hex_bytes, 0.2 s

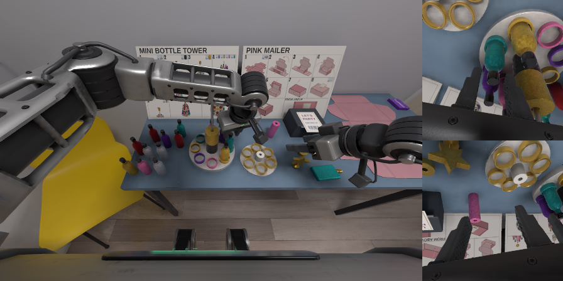R 267 343 251, -28 79 55, -89 0 -45, 61. L 70 374 315, -7 96 25, -96 0 -29, 32. Base. Head 0 53. Camera 487, 0 80 61, 100 0 0

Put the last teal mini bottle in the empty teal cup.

8008008008008008007287A87FF6B980381F839B68800800800800800
